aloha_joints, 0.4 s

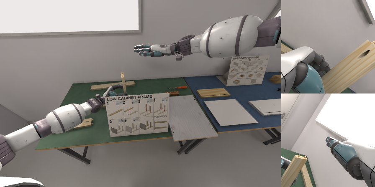R joints 122 39 -128 93 10 21 88, 756 -29 1189, 18 44 -88, 34 81 48, 33, tips 73 128 92, 37 174 124, 6 189 125. L joints 42 53 -60 93 45 11 94, 715 165 954, 24 -96 -15, -97 -24 -2, 54, tips 21 -23 153, 33 -97 154, 9 -97 154. Torso joints 556. Base. Head 2 46. Camera 126 3 1538, 69 3 -72, 4 -100 0
[0.727, 0.924, -1.048, 1.628, 0.792, 0.197, 1.646, 0.45, 0.021, -0.023, 0.153, 0.033, -0.097, 0.154, 0.009, -0.097, 0.154, 2.130, 0.686, -2.236, 1.631, 0.169, 0.363, 1.538, 0.28, 0.073, 0.128, 0.092, 0.037, 0.174, 0.124, 0.006, 0.189, 0.125, 0.556, 0.000, 0.000, 0.000, 0.036, 0.802]

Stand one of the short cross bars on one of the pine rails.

[0.728, 0.913, -1.050, 1.618, 0.790, 0.197, 1.643, 0.33, 0.025, -0.052, 0.146, 0.032, -0.080, 0.152, 0.009, -0.084, 0.151, 2.130, 0.686, -2.236, 1.631, 0.169, 0.363, 1.538, 0.28, 0.073, 0.127, 0.092, 0.037, 0.177, 0.119, 0.006, 0.189, 0.125, 0.556, 0.000, 0.000, 0.000, 0.037, 0.802]
